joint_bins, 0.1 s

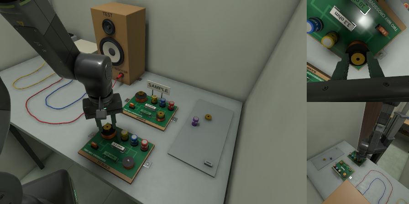R joints -52 38 117 0 25 -27, 314 225 855, 0 0 -100, -98 19 0, 34. Torso joints 477. Base. Camera 243 -175 1310, 40 64 -66, 87 -50 5

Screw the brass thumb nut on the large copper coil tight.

128 128 128 128 128 82 78 128 128 128 128
